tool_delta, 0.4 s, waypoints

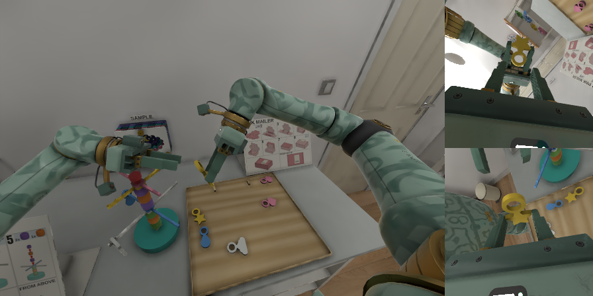R -30 271 285, -45 79 -42, -11 41 90, 46. L -115 239 289, 97 23 2, -11 41 90, 45. Base. Head -27 34. Camera 616, 0 57 82, 100 0 0

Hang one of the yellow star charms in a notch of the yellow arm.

R500500500500500500490 L500500554 B500500500
